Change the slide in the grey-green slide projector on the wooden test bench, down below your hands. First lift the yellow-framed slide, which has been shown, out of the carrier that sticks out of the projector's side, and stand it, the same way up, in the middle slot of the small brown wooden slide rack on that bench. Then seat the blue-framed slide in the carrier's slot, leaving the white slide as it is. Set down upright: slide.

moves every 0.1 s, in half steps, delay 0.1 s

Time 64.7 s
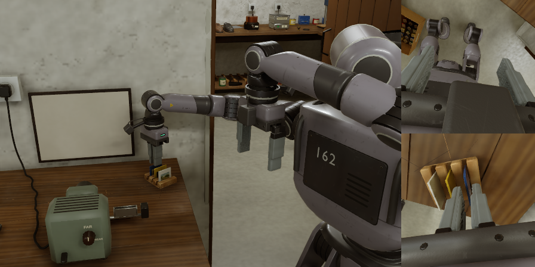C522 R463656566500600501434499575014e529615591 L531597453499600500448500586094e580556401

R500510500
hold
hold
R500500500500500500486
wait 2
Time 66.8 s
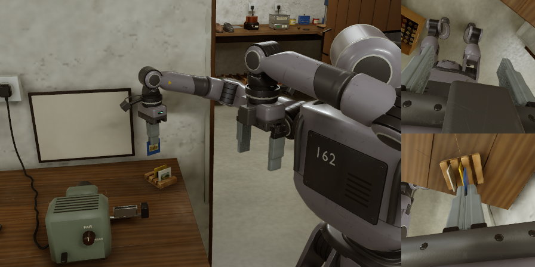C522 R462634561500600501438499578002e525598589 L531597453499600500448500586094e580556401

R483482396498522501500
R483490394498522501500
R484494392498522501500
R482494392498522501500
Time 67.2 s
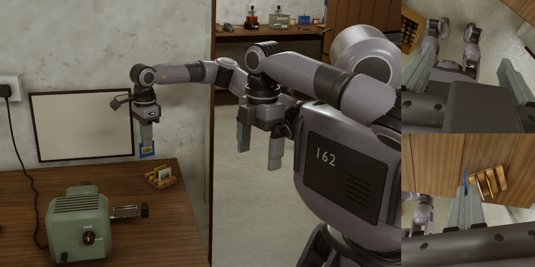C522 R459629540500600501450499586002e519580580 L531597453499600500448500586094e580556401

R482496392498522501500
R482496392498522501500e462468422
R482494392498522501500e465476419
R483496394498522501500e468480414
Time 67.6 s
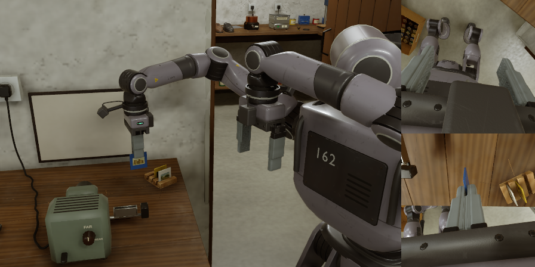C522 R455628518501600501464500593002e511570563 L531597453499600500448500586094e580556401

R482502392499522503500e471486411
R483508396501518502500e474496412
R487522414500512500500e478508425
R491534438498508501500e484510444
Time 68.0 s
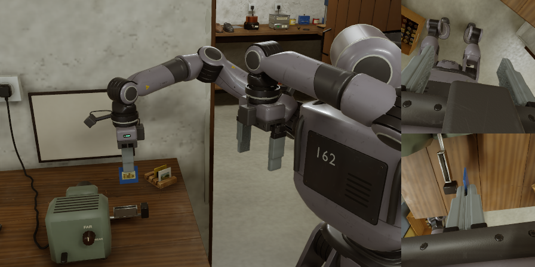C522 R452628495500600500478500598002e505567545 L531597453499600500448500586094e580556401

R493536466e489512472
R498528486
R499516498
hold
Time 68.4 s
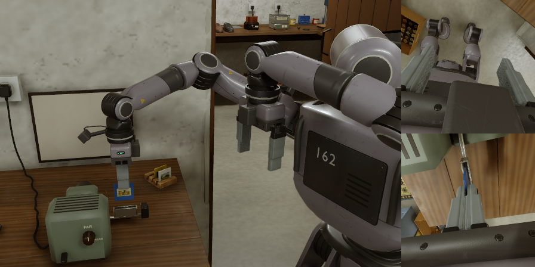C522 R451635486500600500481500598002e502570537 L531597453499600500448500586094e580556401

hold
R500500500
R500502500
R500510500
R500518500502500499500
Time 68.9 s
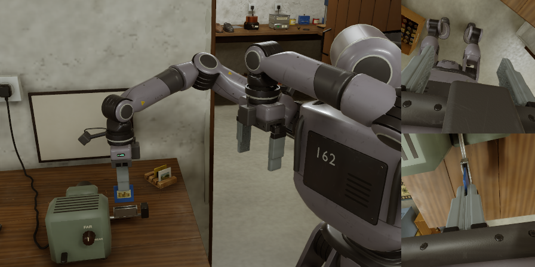C522 R451636486500600499481501598002e502570537 L531597453499600500448500586094e580556401

R500522500
R499522498
R500522500
R500522500
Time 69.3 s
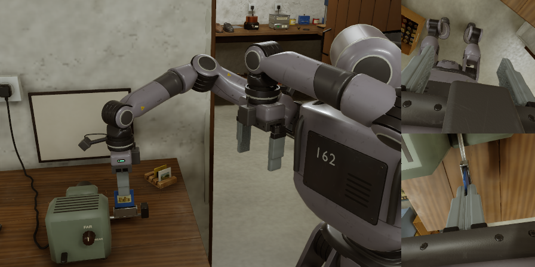C522 R451640486500600500481500598002e501571536 L531597453499600500448500586094e580556401

R500520500
R500518500
hold
R500504500
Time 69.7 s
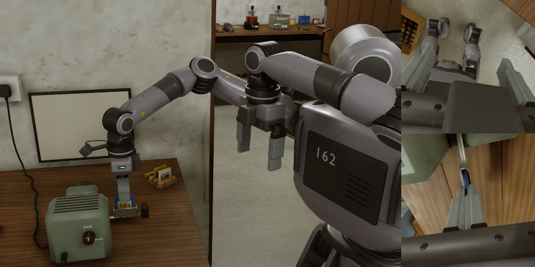C522 R451644486500600500481500598002e501573536 L531597453499600500448500586094e580556401

hold
hold
R500500500500500500512
hold
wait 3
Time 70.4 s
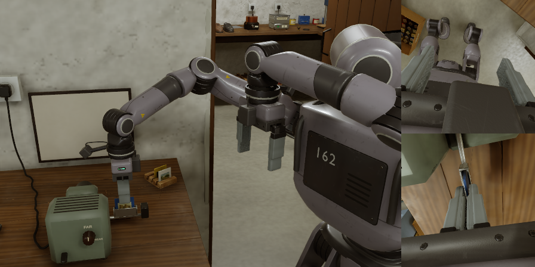C522 R451645486500600500481500598014e501573536 L531597453499600500448500586094e580556401

hold
R500494500
R500486500
R500466500500500500515
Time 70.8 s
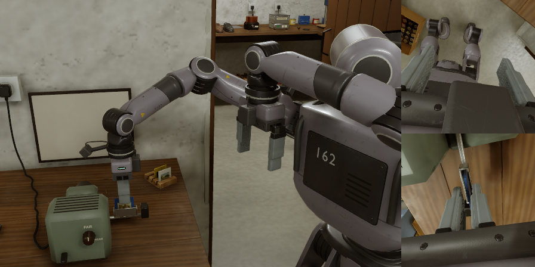C522 R451644486500600500481500598014e501573536 L531597453499600500448500586094e580556401

R500442500
R500424500500500500535
R500418500
R500428500500500500536
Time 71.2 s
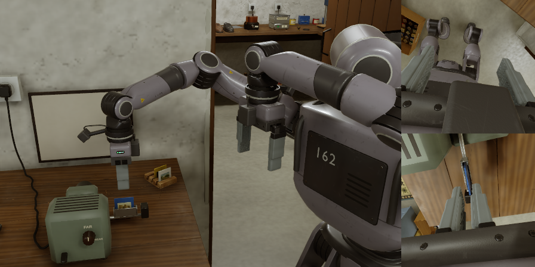C522 R451632486500600500481500598016e502569536 L531597453499600500448500586094e580556401

R499448498e506490498
R500472500e502498499
hold
R500498500
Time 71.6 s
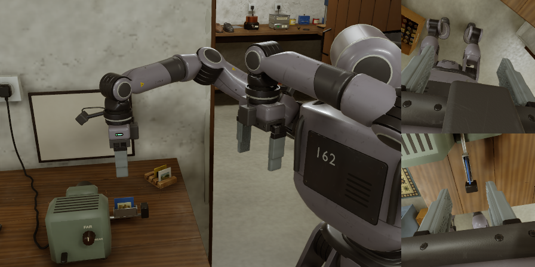C522 R451622486500600500482500598050e504566536 L531597453499600500448500586094e580556401

hold
hold
R500502500
hold
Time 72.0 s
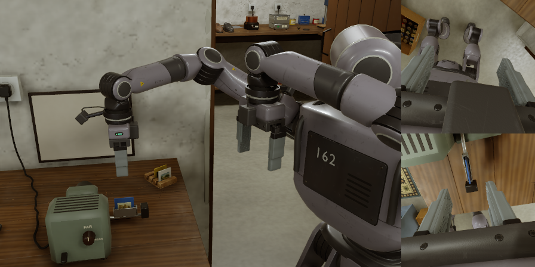C522 R451622486500600500481500598050e504566535 L531597453499600500448500586094e580556401

hold
hold
hold
hold
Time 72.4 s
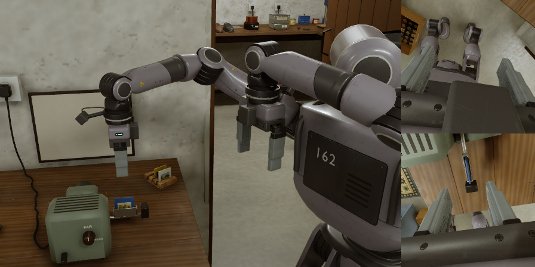C522 R451622486500600500481500598050e504566535 L531597453499600500448500586094e580556401

hold
hold
hold
hold
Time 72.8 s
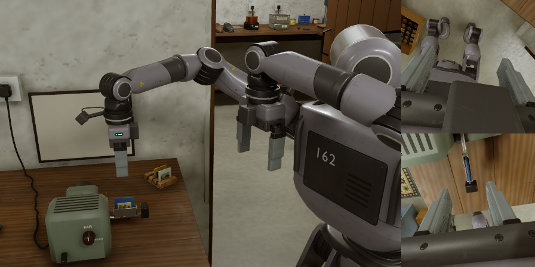C522 R451622486500600500481500598050e504566535 L531597453499600500448500586094e580556401

done
